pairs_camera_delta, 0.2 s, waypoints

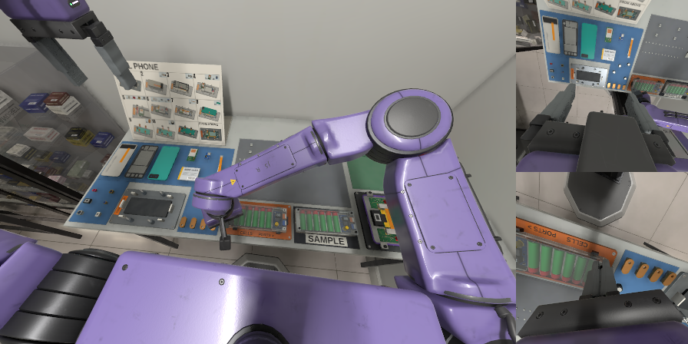R -92 155 534, 0 53 85, -91 35 -22, 5. L -300 -180 330, 0 53 85, 99 10 -7, 94. Base. Head 7 58. Camera 1383, 0 -53 -85

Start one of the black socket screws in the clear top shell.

R: position x=+0 y=+1 z=+2 rotation rx=+0.0 ry=+17.5 rz=+28.0 grip=-5 | L: position x=+0 y=+0 z=+1 | base forward=+1 left=+0 turn_left=+0.0
